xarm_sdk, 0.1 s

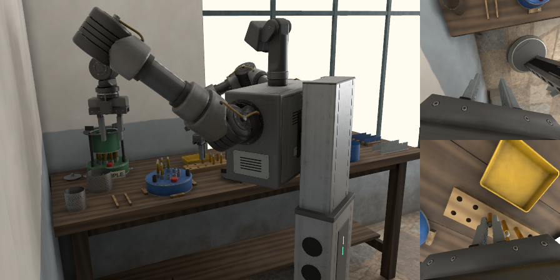R 587 -297 59, 0 0 -100, 23 -97 0, 10. L 431 350 320, 0 0 -100, -80 -61 0, 41. Base. Camera -462 1057 582, 58 -78 -25, -81 -59 -3
right.set_servo_cartesian([586.9, -297.4, 59.5, -180.0, 0.0, 13.1])
right.set_gripper_position(80)
left.set_servo_cartesian([431.1, 350.1, 320.1, -179.9, 0.1, -52.7])
left.set_gripper_position(313)
base.move(0.0, 0.0, 0.0)

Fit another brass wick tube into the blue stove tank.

right.set_servo_cartesian([587.1, -297.3, 65.3, -180.0, 0.0, 13.0])
right.set_gripper_position(3)
left.set_servo_cartesian([431.2, 350.1, 320.1, -179.9, 0.1, -52.8])
base.move(-0.1, 0.0, 0.0)
